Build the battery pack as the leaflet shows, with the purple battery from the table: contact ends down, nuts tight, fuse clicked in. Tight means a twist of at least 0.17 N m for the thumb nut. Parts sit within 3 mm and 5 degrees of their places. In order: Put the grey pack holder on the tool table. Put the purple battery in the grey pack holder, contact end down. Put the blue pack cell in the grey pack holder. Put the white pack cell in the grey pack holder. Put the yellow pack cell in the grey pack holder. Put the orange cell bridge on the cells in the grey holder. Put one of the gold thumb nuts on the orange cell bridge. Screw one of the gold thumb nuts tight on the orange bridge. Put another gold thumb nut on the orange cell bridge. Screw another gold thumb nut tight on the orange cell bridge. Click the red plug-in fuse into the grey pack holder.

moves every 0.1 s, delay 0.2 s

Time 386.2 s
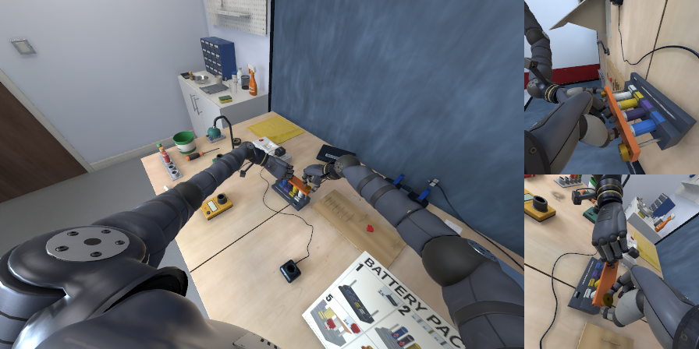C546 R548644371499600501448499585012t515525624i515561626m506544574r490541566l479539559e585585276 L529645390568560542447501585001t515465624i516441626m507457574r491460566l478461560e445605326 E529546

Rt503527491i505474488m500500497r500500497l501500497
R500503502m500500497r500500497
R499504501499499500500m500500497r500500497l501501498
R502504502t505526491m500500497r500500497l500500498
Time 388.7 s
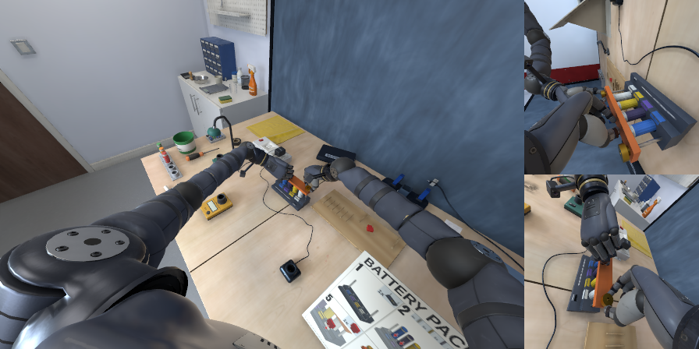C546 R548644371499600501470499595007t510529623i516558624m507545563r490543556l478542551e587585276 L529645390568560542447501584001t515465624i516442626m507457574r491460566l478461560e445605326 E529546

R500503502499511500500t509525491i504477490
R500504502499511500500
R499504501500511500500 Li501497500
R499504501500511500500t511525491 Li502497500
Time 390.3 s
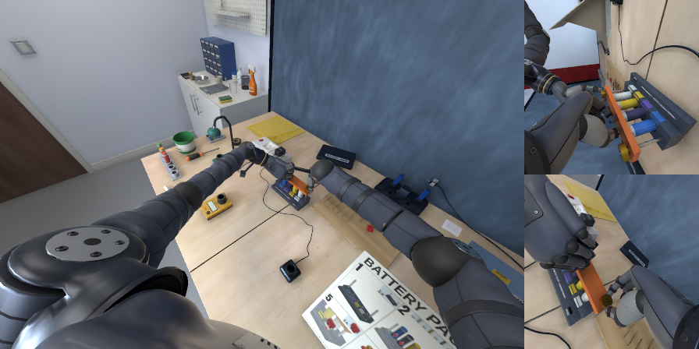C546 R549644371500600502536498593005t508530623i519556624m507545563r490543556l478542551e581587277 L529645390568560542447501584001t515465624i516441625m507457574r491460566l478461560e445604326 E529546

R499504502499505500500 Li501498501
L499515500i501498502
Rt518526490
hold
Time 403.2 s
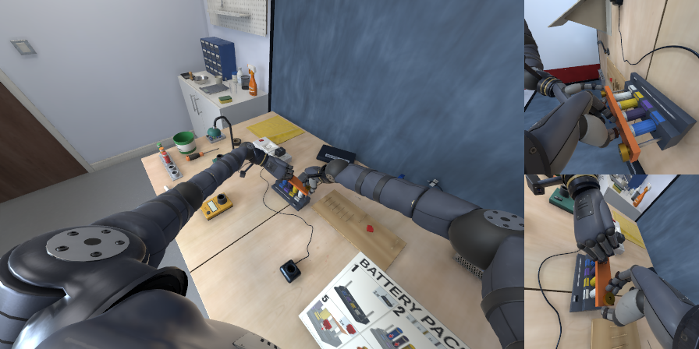C546 R547644370500600500480500598029t515525625i524569626m506570625r490540566l479540560e588566281 L529646390568560542447501585001t515465624i516441626m507457574r491460566l478461560e445605326 E529546

hold
hold
Rt500504500i500497500m500497500 Li502500500
Rt500506500i500494500m500495500
Rt500506500i500494500m500495500
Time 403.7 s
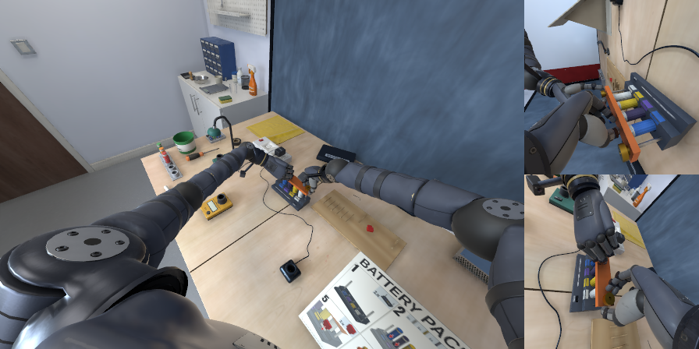C546 R547644370500600500480500598028t515526625i524568626m506569625r490540566l479540560e587563282 L529645390568560542447501585001t515465624i516441625m507457574r491460566l478461560e445605326 E529546

Rt500505500i500494500m500495500 L499516499
Rt500501500i500494500m500499500
Rt501510497i499495498m500495498l500500499
Rt502523492i498490496m499490495r500500497l500500497
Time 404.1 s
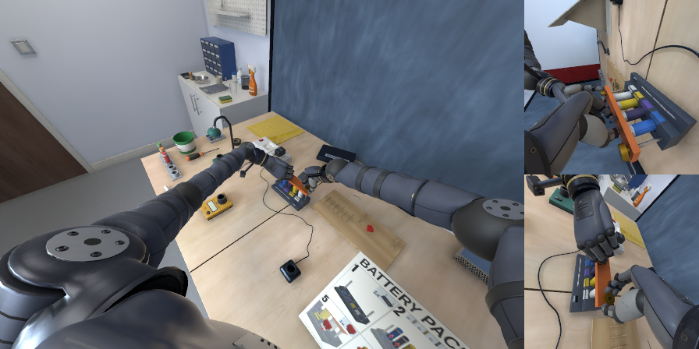C546 R547643370500600500480500598018t515530625i524562626m507565626r490540566l479540560e587563282 L529645390568559542447501585001t515465624i516441625m507457574r491460566l478461560e446605326 E529546

Rt503527489i498488495m499487494
Rt502522491i498489496m499489495r500500497l501500497
R501501502500506500500t502522492i498489496m500489496r500500497l501501498
R501501503499514500500t502523492i498488496r500500497l501501498e496499502
R501501503499518500500m500488496r500500497l500500498
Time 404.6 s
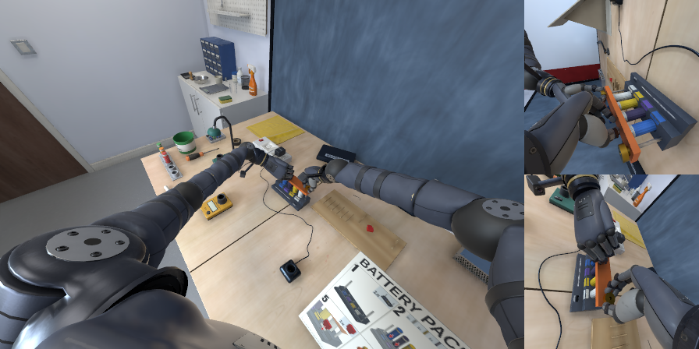C546 R547644369500600500484500599015t515533624i524562625m506564625r490540562l479540556e586563282 L529645390568559542447501585001t515465624i516441625m507457574r491460566l478461560e445605326 E529546

R501501502500519500500t504524491m500488495r500500497l500500498e496503501
R501500503500519500500t506525491m499487495l500500498e496507500
R502501503500518500500t508528488i497487495m499485493r500501498l500501498e494510502
R502501503500512500500t509531487i496486495m499484493 Li501499501
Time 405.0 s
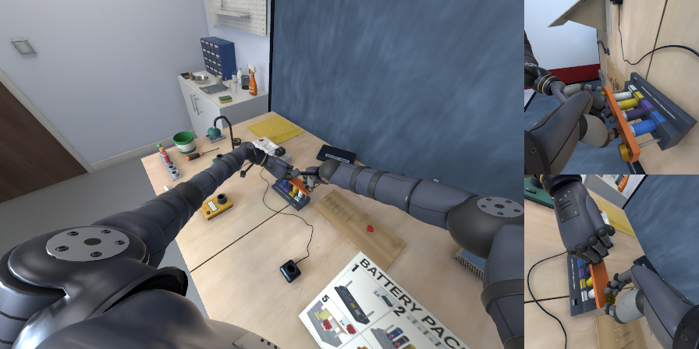C546 R547644369500600500507500600014t511533624i525560625m507564625r491540559l479540553e585565282 L529646390568559542447501585001t515465624i516441625m507457574r491460566l478461560e446605326 E529546

Rt510531486l500501499
Rt511531486r499501499l500501499 L498515500
Ri497486494 Li502499501
R502500502500501500500
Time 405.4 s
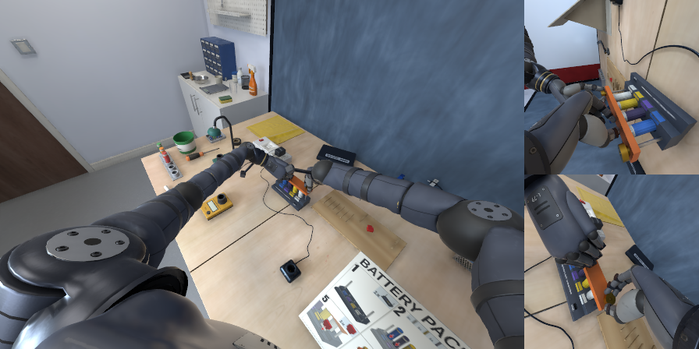C546 R547644370499600500521500598014t511533624i524560625m506564625r491541557l479541552e584566283 L529645390568559543447501584001t515465624i516441626m507457574r491460566l478461560e446605326 E529546

R502501502500507500500t511531486i497485494r500502499e498506500
R502501502499514500500e494511500 L499515499
R502500502499518500500e490513502 Li502500500
R502501502499519499500e488513501
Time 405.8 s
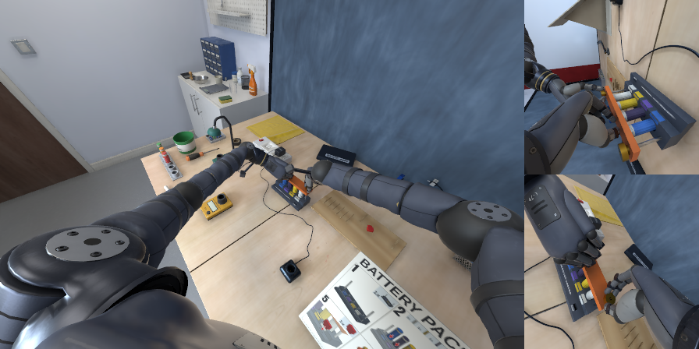C546 R547644369499600500528500596014t512533624i524561625m506564625r490542556l478542551e582569283 L529646390568559542447501584001t515465624i516441626m507457574r491460566l478461560e446605326 E529546

R502501502500519499500e486513502 L499514499
R502501502500518500500e485512503
R502501502499512500500t511531486i497484494
Li502500500
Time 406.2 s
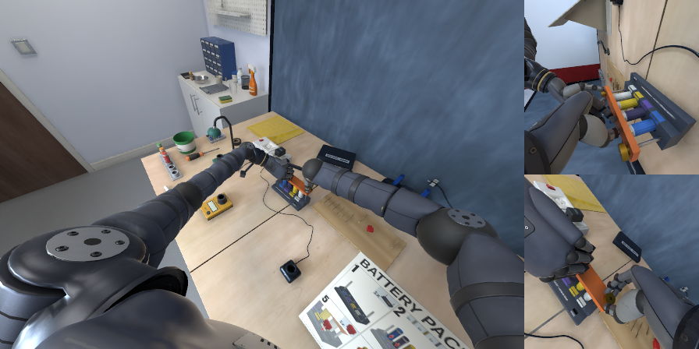C546 R547644369500600500553500585014t512533624i524561625m506563625r490543556l478542551e577575283 L529645389568560542447501584001t515465624i516441626m507457574r491460566l478461560e446605326 E529546

hold
R502501502500501500500 L499513499
Rt512531486m499484493
hold
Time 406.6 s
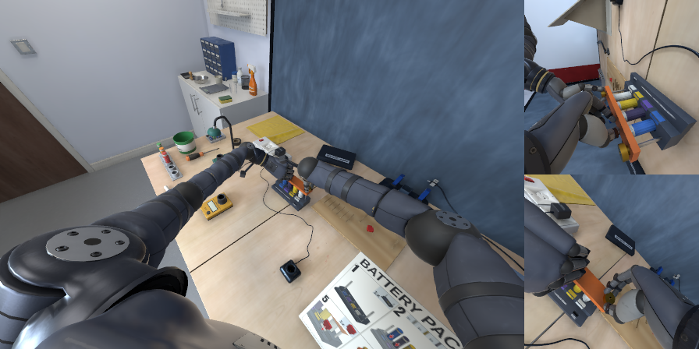C546 R547644370499600500559501581014t513533624i525560625m506563625r490543556l478542551e575575284 L529645390568560542447501584001t515465624i516441625m507457574r491460566l478461560e446605326 E529546

R501501502
hold
Ri495484493m500486493
hold
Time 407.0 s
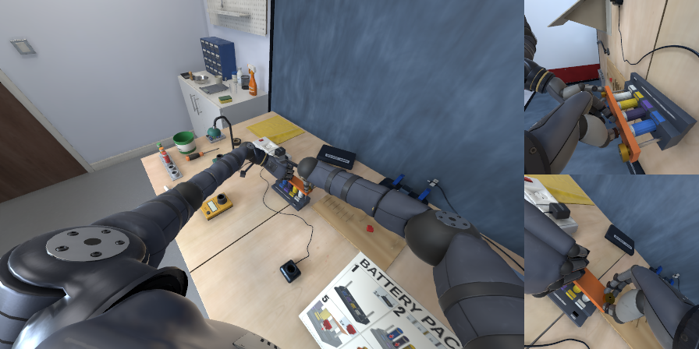C546 R547644370500600500559500580013t515532624i525560625m506562625r490543556l478542551e575575284 L529645389568560542447501584001t515465624i516441625m507457574r491460566l478461560e445605326 E529546

Rt509530487m500487494
Rt505515495i499492497m500493497
Rt500500499i501500500m499500500
Rt500499500i501501500m500502500
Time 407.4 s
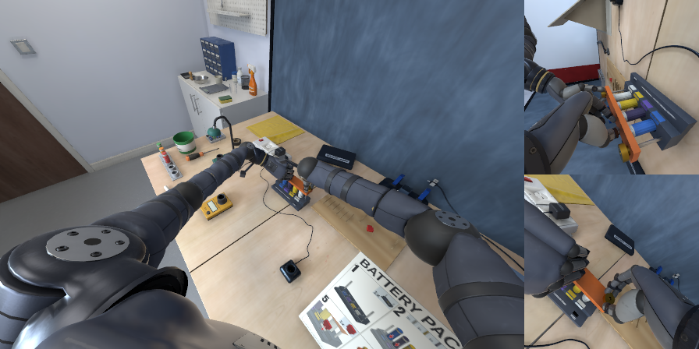C546 R547644370500600500559500580015t515532624i524561625m506562625r490543556l478542551e575575284 L529645389568560542447501585001t515465624i516441625m507457574r491460566l478461560e445605326 E529546

Rt500498500i500503500m500503500
R500502501t501498500i500504500m500504500 Li502500501
Rt501494500i500507500m500506500r500499502l500499502
Ri499506500m500504500r500499504
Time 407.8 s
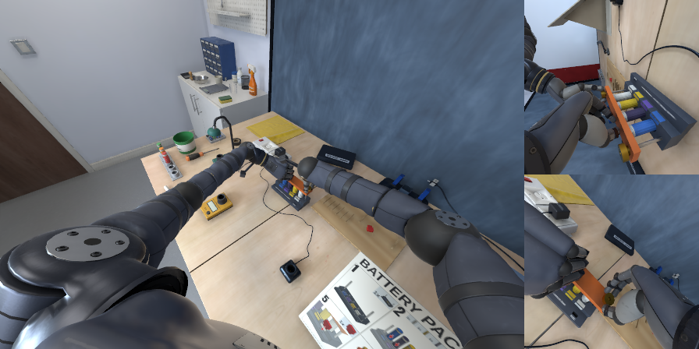C546 R547644370500600500559500580021t514528624i525564625m506565625r490543556l478542551e575575284 L529645389568560542447501585001t515465624i516441625m507457574r491460566l478461560e445605326 E529546

Rt500497500i499503500r500497505l501498505
Rm501500500r500499506l500499503
hold
R500502502500485500500r500500504l501498503e514508493
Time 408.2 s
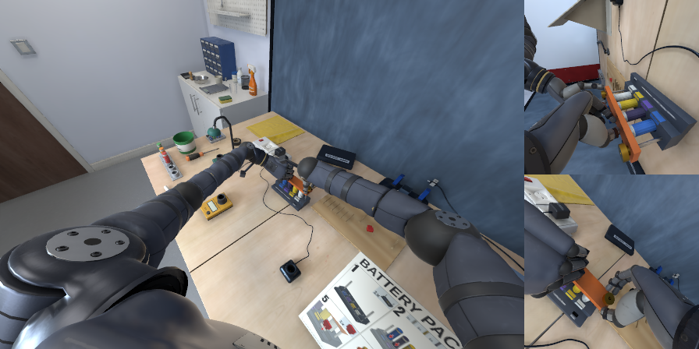C546 R547644370500600500559500580030t515524624i524569625m506569625r490540562l478540555e575575284 L529645389568560542447501585001t515465624i516442626m507457574r491460566l478461560e445605326 E529546

R500501502500463500500e531515484 Li501499500
R503501501500453500500l501499503
R503500501500455501500r500500501 L499514499
R501501502500459501500
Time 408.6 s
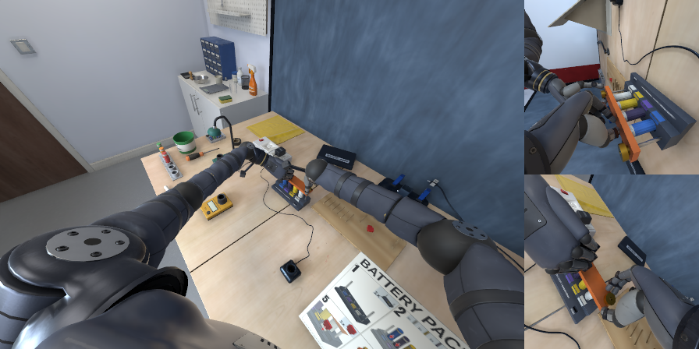C546 R547644369500600499520501598030t515524624i524569625m507569625r490540566l479538558e584579279 L529645389568560542447501585001t515465624i516441626m507457574r491460566l478461560e445605326 E529546

R500501503500473501500l500501501
R501501503501489501500
hold
R501502502500500500500
